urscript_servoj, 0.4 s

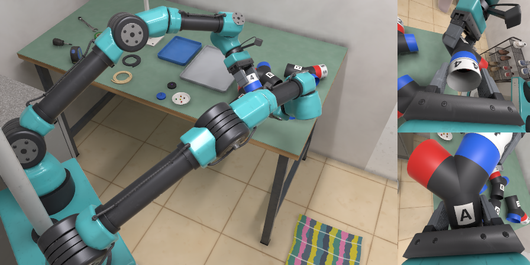R joints -6 64 46 37 72 42, 804 -40 150, -2 82 -58, 74 40 53, 61. L joints -6 57 53 39 71 107, 781 55 207, -1 -84 -55, -91 -22 35, 59. Camera 35 -765 1109, 37 57 -73, 83 -55 -1
servoj([-0.1130, 1.1192, 0.7951, 0.6404, 1.2483, 0.7309]) # right
rq_move(89) # right
servoj([-0.1133, 0.9882, 0.9240, 0.6836, 1.2415, 1.8672]) # left
rq_move(95) # left

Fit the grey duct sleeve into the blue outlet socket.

servoj([-0.1103, 1.1212, 0.7912, 0.6402, 1.2545, 0.7261]) # right
rq_move(115) # right
servoj([-0.1127, 0.9861, 0.9237, 0.6817, 1.2429, 1.8691]) # left
rq_move(38) # left
